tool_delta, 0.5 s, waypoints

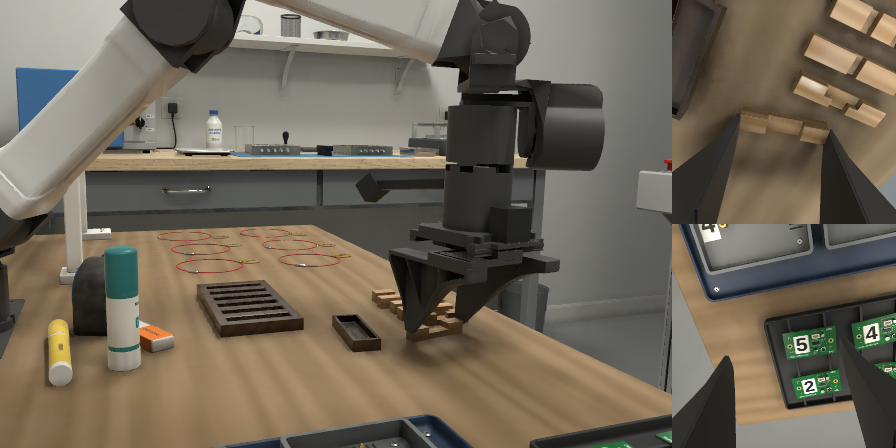R 186 78 131, -5 100 -1, -35 -1 94, 75. L 98 173 577, -1 100 -1, 84 1 54, 59. Camera 993, 0 15 99, 100 -2 0

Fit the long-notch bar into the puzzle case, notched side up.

L511493477500499502490
